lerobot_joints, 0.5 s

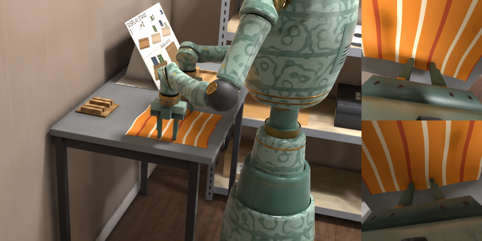R joints 24 -8 -47 73 152 114 85, 365 37 13, 0 1 -100, 97 25 0, 40. L joints 5 41 -32 109 66 -104 -7, 312 279 14, 1 1 -100, -97 -24 -1, 41. Torso joints 430. Base. Camera -411 1700 800, 39 -82 -42, -89 -45 5
{"right_j1.pos": 24.3, "right_j2.pos": -8.5, "right_j3.pos": -47.3, "right_j4.pos": 73.1, "right_j5.pos": 152.3, "right_j6.pos": 114.3, "right_j7.pos": 85.4, "right_grip.pos": 36, "left_j1.pos": 4.5, "left_j2.pos": 40.5, "left_j3.pos": -31.9, "left_j4.pos": 108.7, "left_j5.pos": 66.4, "left_j6.pos": -104.5, "left_j7.pos": -6.9, "left_grip.pos": 37, "t1.pos": 430.3, "forward.pos": 0.0, "left.pos": 0.0, "turn_left.pos": 0.0}

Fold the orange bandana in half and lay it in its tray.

{"right_j1.pos": 24.1, "right_j2.pos": -9.1, "right_j3.pos": -46.7, "right_j4.pos": 71.2, "right_j5.pos": 152.8, "right_j6.pos": 112.6, "right_j7.pos": 85.5, "right_grip.pos": 36, "left_j1.pos": 4.5, "left_j2.pos": 40.2, "left_j3.pos": -32.0, "left_j4.pos": 107.5, "left_j5.pos": 65.8, "left_j6.pos": -103.2, "left_j7.pos": -8.2, "left_grip.pos": 25, "t1.pos": 429.0, "forward.pos": -0.1, "left.pos": 0.1, "turn_left.pos": 0.0}
